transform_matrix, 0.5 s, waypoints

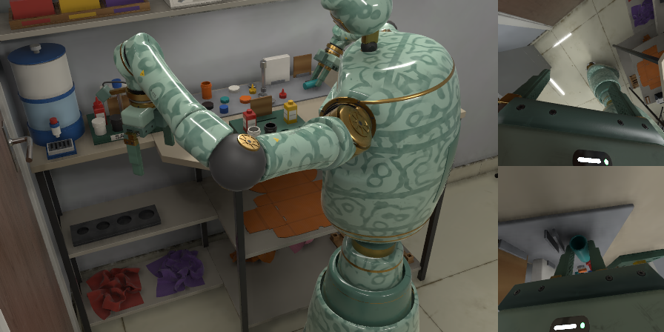R 380 -652 31, 35 47 -81, -80 60 1, 27. L 413 410 324, 0 0 -100, 0 -100 0, 110. Base. Camera -135 1150 889, 34 -76 -56, -92 -39 -3
right matrix: -0.492 -0.797 0.349 0.380 -0.641 0.603 0.475 -0.652 -0.589 0.010 -0.808 0.031; gripper: 0.027
left matrix: 1.000 0.001 -0.001 0.413 0.001 -1.000 0.000 0.410 -0.001 0.000 -1.000 0.324; gripper: 0.110
base: 0.000 0.000 0.000

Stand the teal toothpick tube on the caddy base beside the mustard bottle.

right matrix: -0.510 -0.844 0.168 0.346 -0.789 0.536 0.300 -0.593 -0.343 0.021 -0.939 0.059; gripper: 0.022
left matrix: 1.000 0.001 0.000 0.412 0.001 -1.000 0.000 0.410 0.000 0.000 -1.000 0.324
